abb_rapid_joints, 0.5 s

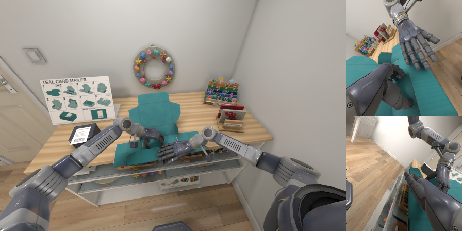R joints 54 58 -98 84 109 -56 -76, 434 -79 814, 1 27 -96, 0 96 27, 29, tips 55 104 74, 27 144 97, 5 153 102, -18 145 97, -40 124 84. L joints 29 61 -80 71 86 -61 -47, 528 32 838, 1 -2 -100, -19 98 -2, 65, tips 14 -7 124, 21 -87 125, 4 -87 125, -13 -88 122, -27 -87 110. Torso joints 562. Base. Camera 112 -14 1431, 74 -11 -67, -15 -99 0
T_ROB_R: MoveAbsJ [54.2,57.8,-98.2,84.3,109.1,-55.5,-75.7], vmax, fine, tool0;
T_ROB_R: g_MoveTo 29.2;
T_ROB_R: Set_thumb [55.3,104.0,74.4];
T_ROB_R: Set_index [27.1,143.5,97.0];
T_ROB_R: Set_middle [4.5,153.0,101.7];
T_ROB_R: Set_ring [-17.7,145.1,97.1];
T_ROB_R: Set_little [-40.1,124.2,83.8];
T_ROB_L: MoveAbsJ [29.3,61.0,-79.5,71.1,86.0,-60.9,-46.8], vmax, fine, tool0;
T_ROB_L: g_MoveTo 64.8;
T_ROB_L: Set_thumb [14.3,-7.5,124.5];
T_ROB_L: Set_index [21.0,-87.4,125.3];
T_ROB_L: Set_middle [4.2,-87.1,125.2];
T_ROB_L: Set_ring [-12.6,-88.4,121.9];
T_ROB_L: Set_little [-27.0,-86.9,109.9];
Set_torso [562.3];
Set_base [0.0,0.0,0.0];

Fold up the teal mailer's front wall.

T_ROB_R: MoveAbsJ [74.7,52.4,-109.5,96.8,108.4,-54.2,-79.8], vmax, fine, tool0;
T_ROB_R: g_MoveTo 29.1;
T_ROB_R: Set_thumb [55.5,104.5,74.6];
T_ROB_R: Set_middle [4.5,153.5,102.4];
T_ROB_R: Set_ring [-17.8,144.9,97.6];
T_ROB_R: Set_little [-44.8,119.2,87.6];
T_ROB_L: MoveAbsJ [30.0,59.2,-79.7,70.4,86.4,-60.0,-49.0], vmax, fine, tool0;
T_ROB_L: g_MoveTo 67.3;
T_ROB_L: Set_thumb [17.2,-4.5,125.3];
T_ROB_L: Set_index [21.0,-87.1,125.3];
T_ROB_L: Set_middle [4.2,-87.6,125.3];
T_ROB_L: Set_ring [-12.6,-88.2,121.9];
T_ROB_L: Set_little [-27.7,-89.5,108.7];
Set_base [-0.1,-0.1,0.0];
